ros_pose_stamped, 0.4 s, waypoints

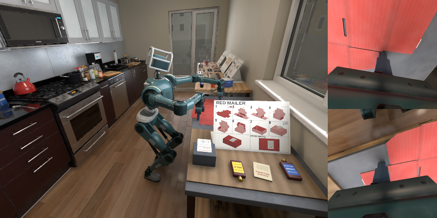R 400 -98 12, -2 2 -100, -3 100 2, 0. L 570 324 14, 4 9 -99, -2 100 9, 0. Base. Camera 525 -1271 648, -31 85 -42, 95 32 -6
right_pose: {position: {x: 0.4004, y: -0.0982, z: 0.0123}, orientation: {x: 0.014, y: -1.000, z: -0.008, w: 0.009}}
right_gripper: {position: 0.0000}
left_pose: {position: {x: 0.5702, y: 0.3238, z: 0.0136}, orientation: {x: -0.008, y: 0.999, z: 0.046, w: 0.022}}
left_gripper: {position: 0.0000}
base: {forward: 0.0000, left: 0.0000, turn_left: 0.000}

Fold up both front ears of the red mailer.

right_pose: {position: {x: 0.4109, y: -0.1499, z: 0.0113}, orientation: {x: 0.055, y: -0.998, z: -0.005, w: 0.007}}
left_pose: {position: {x: 0.5461, y: 0.2866, z: 0.0128}, orientation: {x: -0.049, y: 0.999, z: 0.003, w: -0.006}}
